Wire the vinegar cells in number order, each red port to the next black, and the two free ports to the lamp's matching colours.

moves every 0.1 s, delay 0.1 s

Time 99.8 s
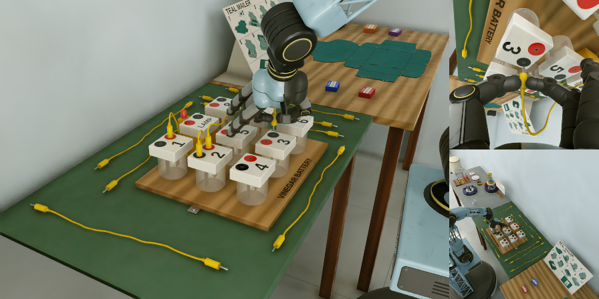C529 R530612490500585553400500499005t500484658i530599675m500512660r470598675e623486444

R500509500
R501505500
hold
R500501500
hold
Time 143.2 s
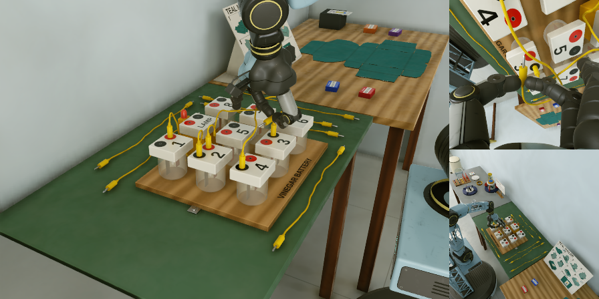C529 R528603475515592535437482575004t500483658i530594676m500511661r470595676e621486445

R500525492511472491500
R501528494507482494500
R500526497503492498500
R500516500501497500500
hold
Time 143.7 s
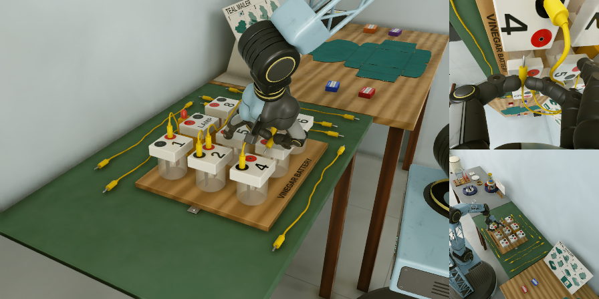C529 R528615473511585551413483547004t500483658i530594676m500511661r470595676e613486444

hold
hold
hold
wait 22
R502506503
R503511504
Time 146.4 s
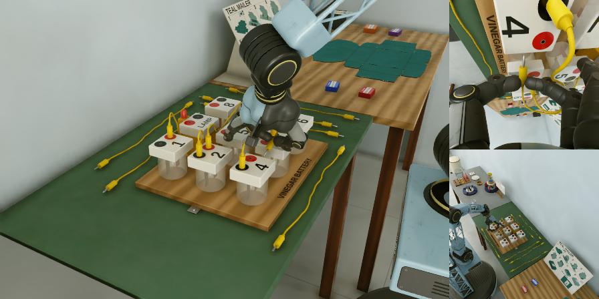C529 R528616473510585551413482546004t500483658i530595676m500511661r470595676e612486444

R501511502
R499506497
R497498493
R497492490
R496489488
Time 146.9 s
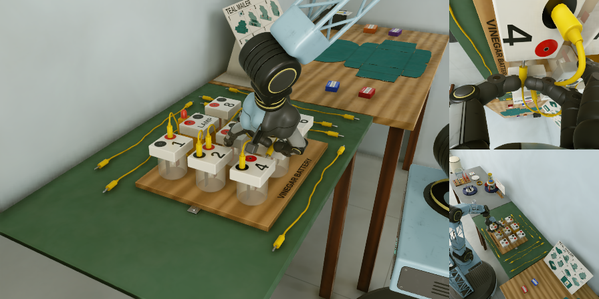C529 R528618472510585552413482546004t500483658i530594676m500511661r470595676e610487444

R495489488
R494491488
R494493487
R495496487
R495496489
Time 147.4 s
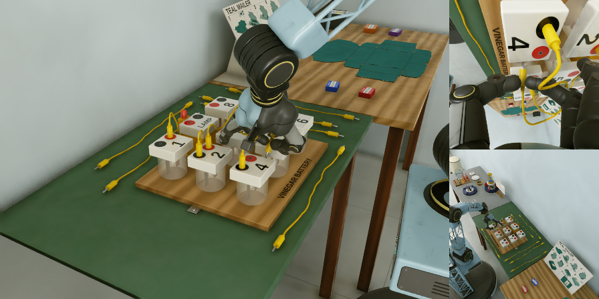C529 R525613465510585551413482546005t500483658i530594676m500511662r470595676e611487443

R497495494
R499493499
R501490502
R501487503
R500483507499500499500
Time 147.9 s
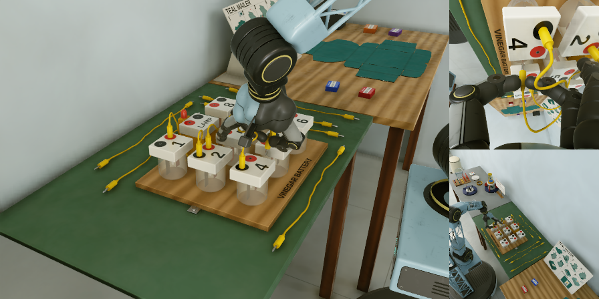C529 R524610464510585551413482546005t500483658i530594676m500511662r470595676e612486443

R500479512498499497500
R500472519498498496500
R500467525498498494500
R500472530497497493500
R499485532496497492500
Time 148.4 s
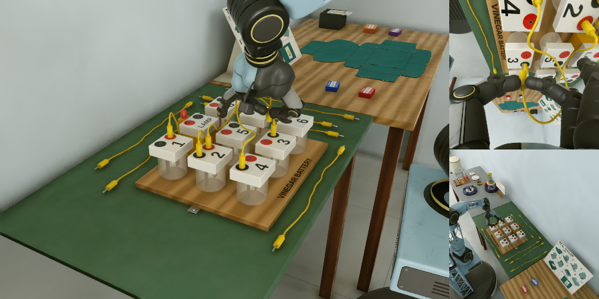C529 R525595475516586548411492544005t500483658i530595676m500511662r470595676e618486444

R500510523497497493500
R500532511
R500537502500499498500
R501529500
R501516500
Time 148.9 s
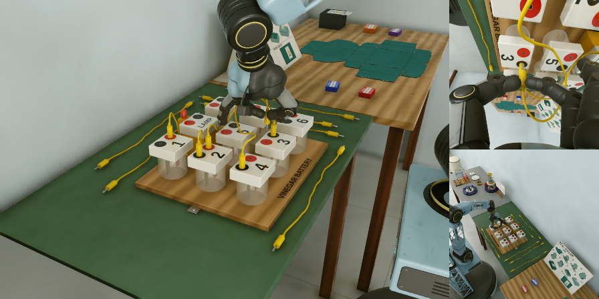C529 R525605481521587545409500542005t500483658i530595676m500511662r470595676e611487446

hold
hold
hold
R500504501501500500500
R500508501502500501500
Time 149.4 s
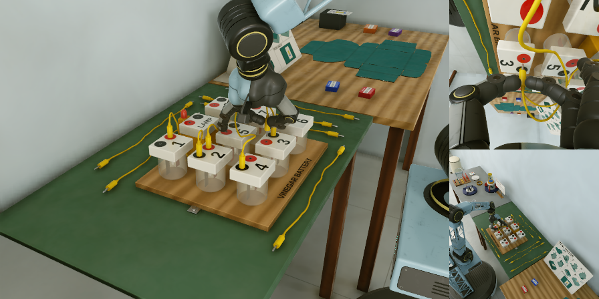C529 R525608481520586546409499541005t500483658i530595676m500511662r470595676e608487446

R500510500502500501500
R501508500502500501500
R500507501
R500507500
hold
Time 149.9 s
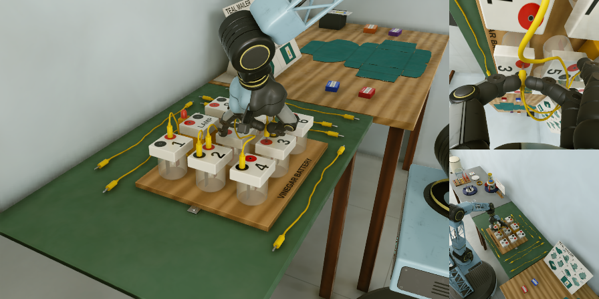C529 R525613481519585548409497541005t500483658i530595676m500511662r470595676e606487446

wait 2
Rt500512494i500502499m500481488r500501499
R500501500t500518489i500503499m500472480r500503499
R500503501t500521486i500502499m500468475r500502499
R500505501i500500501
R500508501t500521486i500498501r500498501
R501509501m500467474
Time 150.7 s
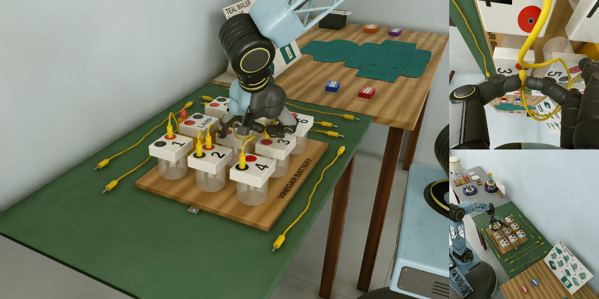C529 R525614481519585548409497541005t500484658i530597675m500511662r470597675e605487446

hold
hold
R500504501
hold
Rm500467475
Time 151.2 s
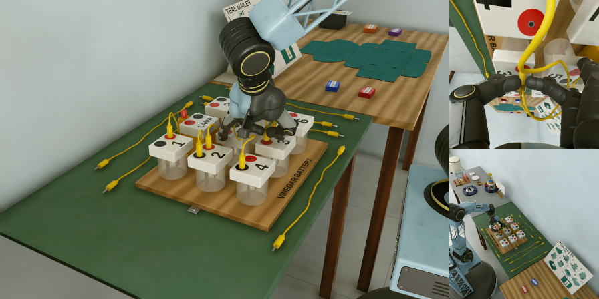C529 R525615481519585548409497541005t500484658i530595676m500512662r470595676e605488446

R500503501t500515490i500508496m500475482r500507496
R500502501t500504496i500517491m500492493r500519489
R501501501499500501500t500497499i500522486m500505498r500522486
R501500501497500502500t500495500i500520486m500508499r500517489
R501496502490500503500i500515489m500509499r500513491
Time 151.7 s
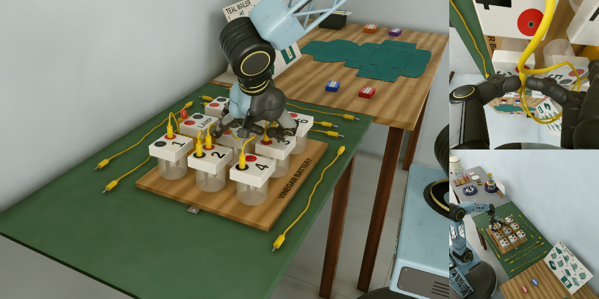C529 R525615482519586548409497541007t500483657i530612667m500513660r470613666e605488446

R502492504484500505500i500510492m500505501r500508494
R503490505482500507500t500499500i500505496m500501500r500506495
R502490504483500507500
R500494502489500504500r500504496
hold
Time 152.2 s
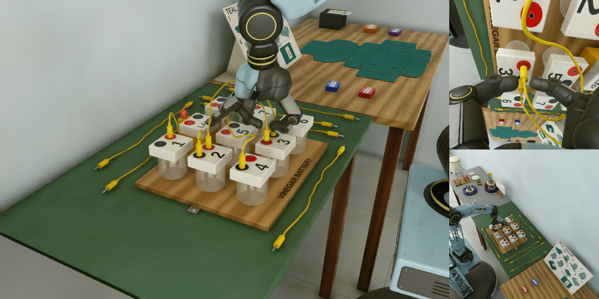C529 R526612483510597522409500541017t500479657i530625657m500519660r470621660e616486447

hold
Rr500505496
hold
Rr500503497
hold
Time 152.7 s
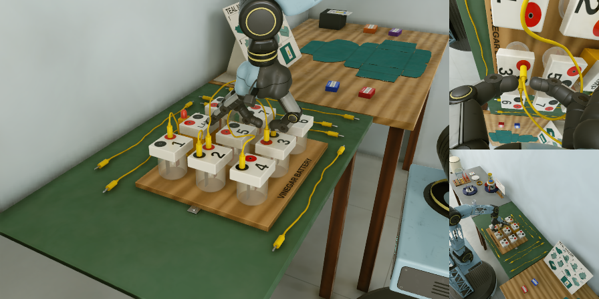C529 R526612483510597522409500541017t500479658i530625657m500519660r470625657e616486447

Rt500501500m500498500
R500500501t500505500m500495500
R501501501
Rm500495500
Rt500504500m500495500
Rm500495500
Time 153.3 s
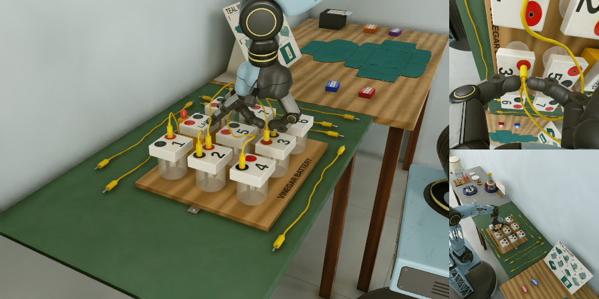C529 R526612483510597522409500541006t500484658i530625657m500513660r470625657e616486447

Rt500503500m500495500
Rt500504500m500495500
Rt500499500m500499500
R500503500t500505497i500497502m500491495r500496503
R500506501t500503498i500496504m500494497r500494505
R500508501t500504498i500495504m500494497r500494505
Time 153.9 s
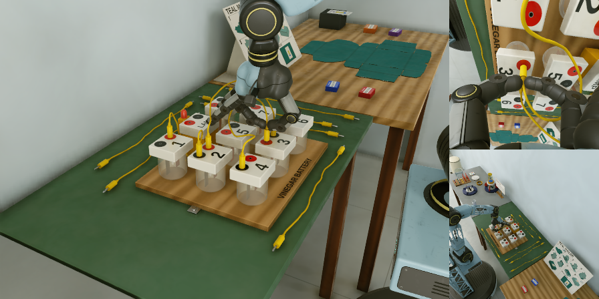C529 R526612483510597522409500541001t500486658i530623659m500510660r470623658e616486447

R501511501i500495504m500493497r500496504
R501513501m500492497r500496503
R502514501t500505499i500496503m500491497r500496503
R501511501
Rt500506499i500497502m500490497r500498502
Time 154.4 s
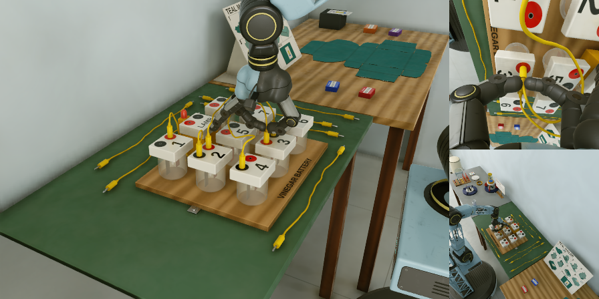C529 R526614483510597522409500541001t500486656i530617664m500510658r470616664e615486447

Ri500497502m500489496r500498502
Rt500507499m500488496r500497502
Rt500507498i500498501r500499500
Rt500508498i500498501m500487495
Rr500499500
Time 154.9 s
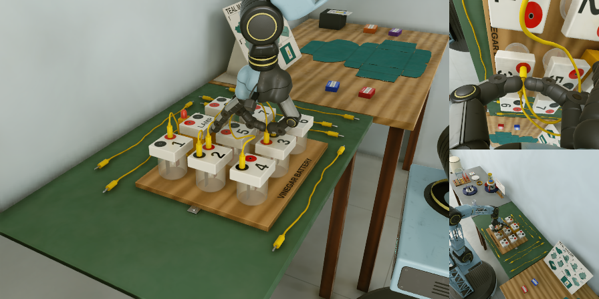C529 R526614483510597522409500541001t500486656i530613666m500510658r470613666e615486447

R501508502t500504499i500503498m500492497r500502499
R501507502t500497501i500508495m500502500r500507495
R501505502t500493502i500510493m500509502r500510492
R501503501t500492502i500510492m500511502r500509493
R501501501t500491503m500512503r500506495
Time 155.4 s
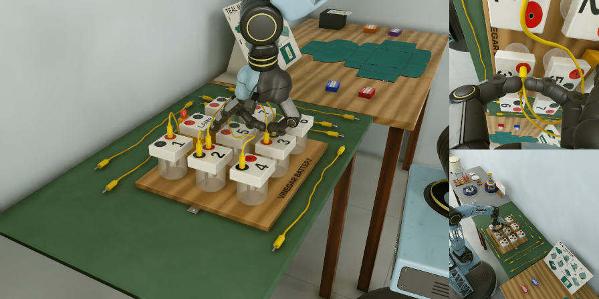C529 R526614483510597522409500541007t500484655i530620661m500514659r470620661e615486447

R500499500t500493503m500505501
R500496500t500498501m500501500
R500493499r500502498
R501486497m500499500
R503478493t500501500
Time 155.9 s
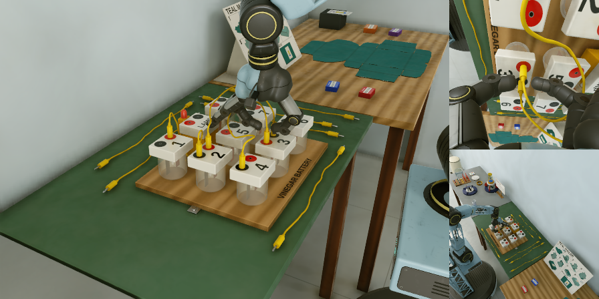C529 R526613483510597522409500541021t500477658i530625657m500521660r470622659e616486447

R512471489
R517467489
R502462499498500501500
R478459512496501502500
R463458520495501502500
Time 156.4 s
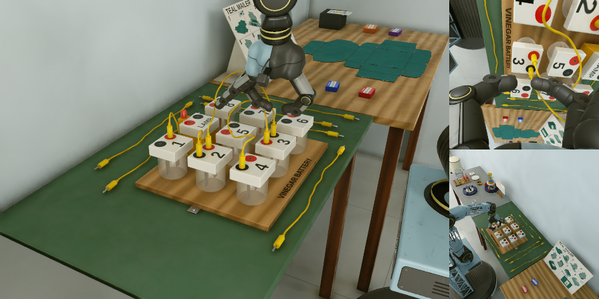C529 R528595480508598520409499541020t500477658i530625657m500520660r470623659e627485445

R460460516495501502500
R464467494495501504500
R471477468495502505500
R483487449496502506500
R491497442497502506500
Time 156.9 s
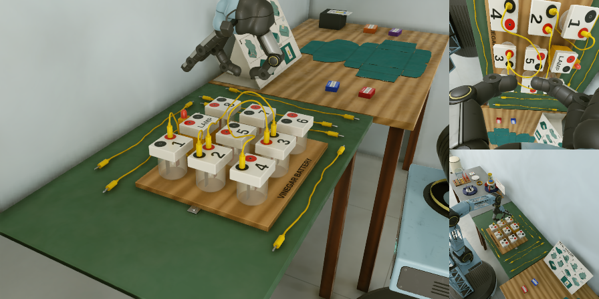C529 R511578476503599511410497544020t500478658i530625657m500520660r470623659e621486446

R496500439497502506500
R497502438497502506500
R498506439497502506500
R502513442497502506500
R509528454498501504500
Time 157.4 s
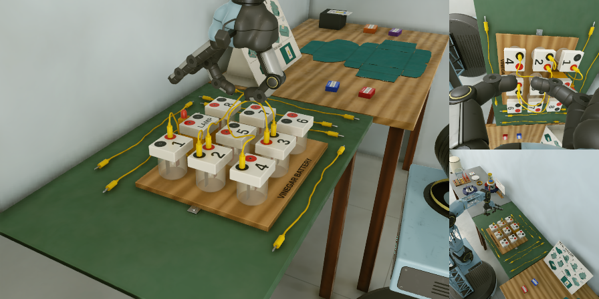C529 R509580444492599508413490547020t500478658i530625657m500520660r470623659e628485443

R516543467
R520553479499500501500
R523555485
R524555488
R524556489499501500500
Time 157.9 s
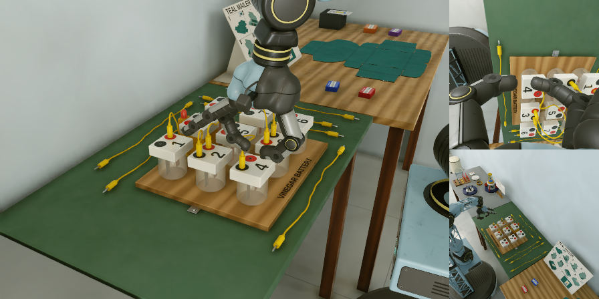C529 R517601430489599507413487548020t500478658i530625657m500520660r470623659e629486442

R523555488
R522552489
R518542490
R513531493
R507516497
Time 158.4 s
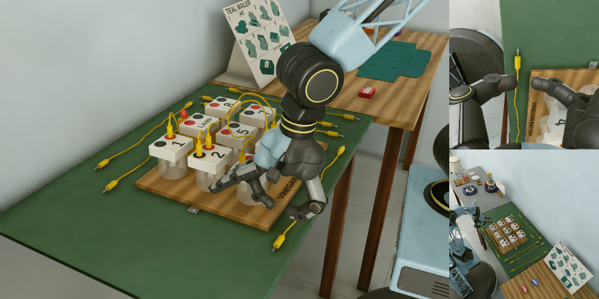C529 R529630424490599506414488549020t500478658i530625657m500520660r470623659e620486442

hold
hold
hold
R499509500
R498519501
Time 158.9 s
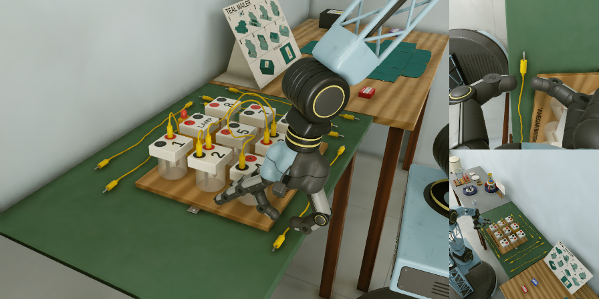C529 R530632423489599506414488549020t500478658i530625657m500520660r470623659e620486442

R497525501
R497525501
R498521501
R499516501
R500507501
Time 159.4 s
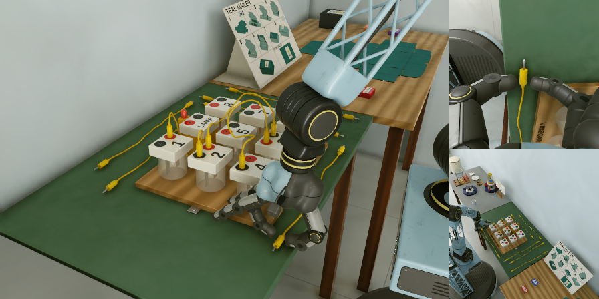C529 R528645424490599506414488549020t500478658i530625657m500520660r470623659e606487442

R500502500
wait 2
Rt500502501m500496500r500502498
Rt500503501m500495500
Rm500495500
Rt500503501m500495500
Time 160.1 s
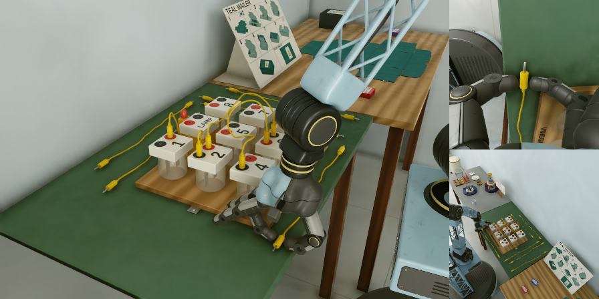C529 R529646424490599506414488549014t500480657i530625657m500517660r470622659e606487442

Rt500503501m500495500
Rt500503501m500495500
Rt500500501m500500499
Rt500501499i500498502m500495497r500501499
Rt500504497i500493506m500490494r500498502
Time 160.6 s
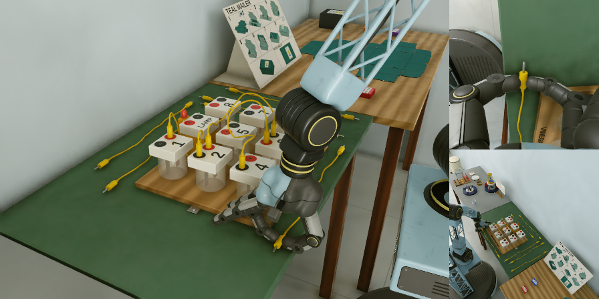C529 R529645424490599506414488549008t500483658i530625657m500514660r470622659e606487442

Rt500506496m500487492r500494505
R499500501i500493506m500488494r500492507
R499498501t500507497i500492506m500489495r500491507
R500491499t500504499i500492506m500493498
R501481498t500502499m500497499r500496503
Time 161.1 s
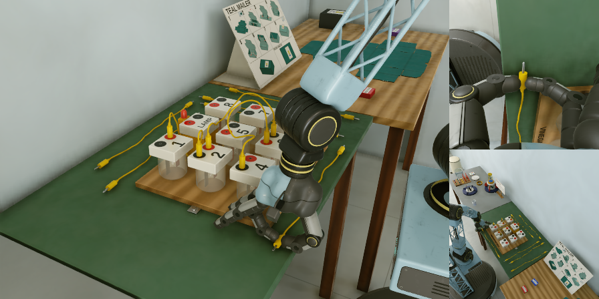C529 R528645424489599506414488549005t500483657i530615665m500511659r470616665e607487442

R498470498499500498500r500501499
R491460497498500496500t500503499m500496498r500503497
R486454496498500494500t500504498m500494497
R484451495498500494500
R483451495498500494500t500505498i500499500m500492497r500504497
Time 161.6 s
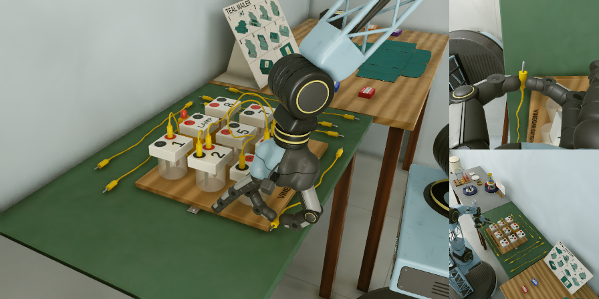C529 R526629423494600504413492549005t500483657i530611668m500511660r470610669e616486442

R482451495498501494500
R479452494498503494500t500507497i500497502m500491495r500504497
R475453493498506495500t500508496i500494503m500490494r500503498
R470455492498509497500i500493504m500489494r500502499
R466457491498513500500
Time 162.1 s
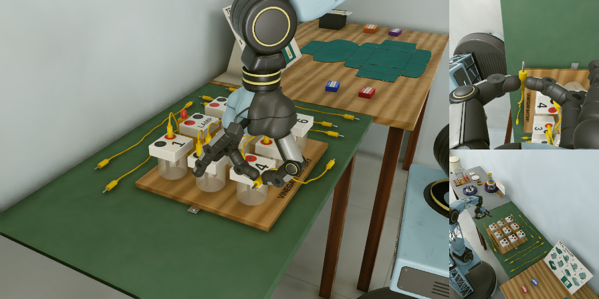C529 R516603419503600501415502553005t500483658i530608670m500511661r470610669e616486442

R463459490499515501500t500509495i500495503m500487492r500499501
R462460489499516501500i500494503m500486492r500498501
R462461489498516502500
R462460489498516502500i500495502r500498501
R462460489499516502500
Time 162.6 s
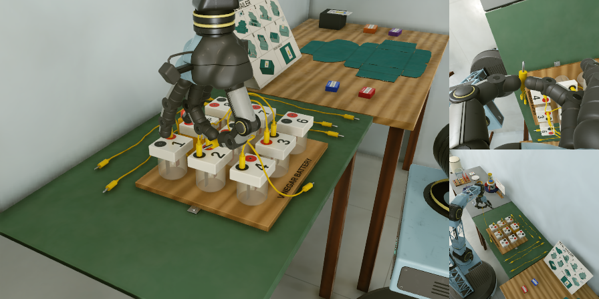C529 R498581414502600497431503572005t500483658i530599674m500511661r470607671e606487443

R461460488499516502500
R461460488499517503500
R461460489499517503500
R461461488499516503500
R461460488499516503500
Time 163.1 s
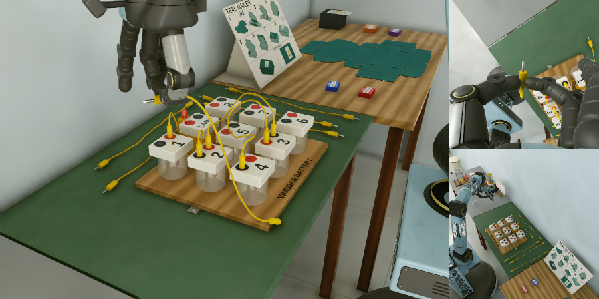C529 R476558407496600496458502591005t500483658i530596675m500511661r470604673e588492441

R462460488500516503500
R461461488500516502500e457519494
R469471491500513502500e463517498
R483486496
R496496499500502501500
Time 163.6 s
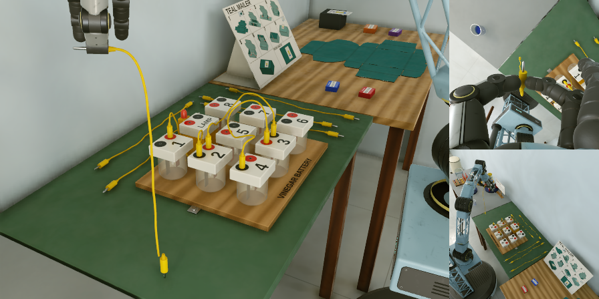C529 R458540401491600497482501598005t500483658i530596675m500511661r470604673e571499438

hold
hold
hold
R501500500
hold
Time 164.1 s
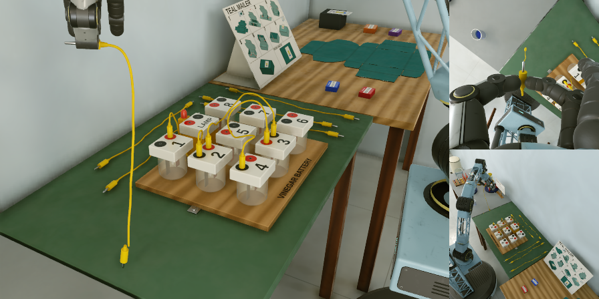C529 R458540401491600497482501598005t500483658i530596675m500511661r470604673e571499438

hold
hold
hold
hold
R499511502500503498500
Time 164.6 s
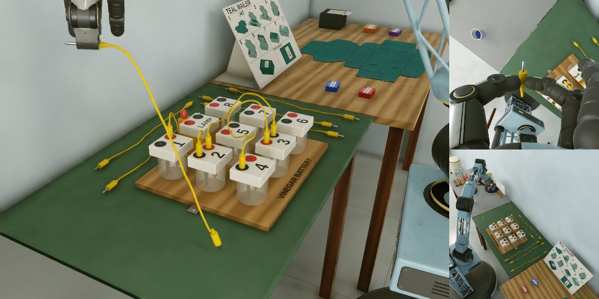C529 R458540401491600497482501598005t500483658i530596675m500511661r470604673e571499438

R499522504501505496500
R501529506501504495500
R507530507501502496500
R512529510501502497500
R516528512501503497500
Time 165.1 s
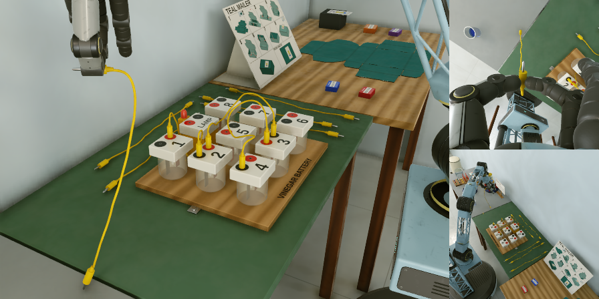C529 R459550403497600499488501599005t500483658i530596675m500511661r470603673e571499439

R521525516501507498500
R526522519500511499500
R530520521500513499500
R531519523500514499500
R533519523501514497500
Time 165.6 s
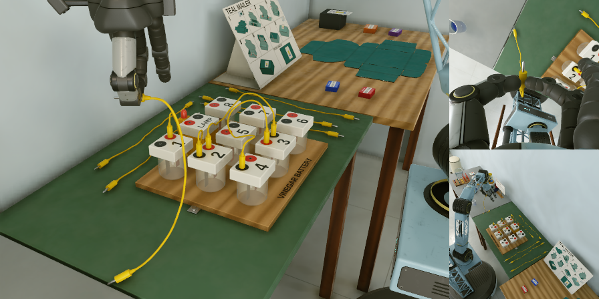C529 R472565413500600500505500600005t500483658i530596675m500511661r470603673e586492442

R536519522501513496500
R538520521501512493500
R540519520500511491500
R541520519499510490500
R542521519499509489500
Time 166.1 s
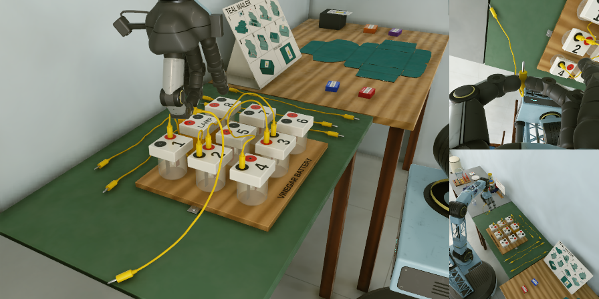C529 R492575424510600499527498596005t500483658i530596675m500511661r470603673e599489444

R543520519499509489500
R542520520499509489500
R543521520498509488500
R543523522497509488500
R541527523494507487500
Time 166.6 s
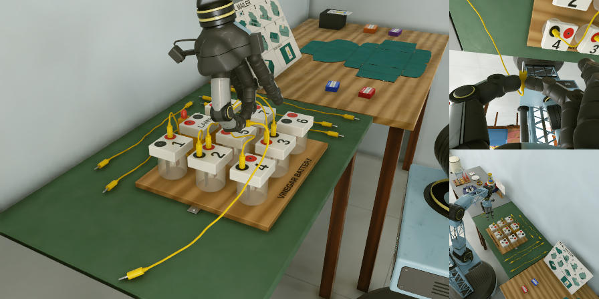C529 R515587434528596493542494590005t500483658i530596675m500511661r470603673e607487445

R538534524491505486500
R526546519492503488500
R514553511494501492500
R505547504497500495500
R501535502
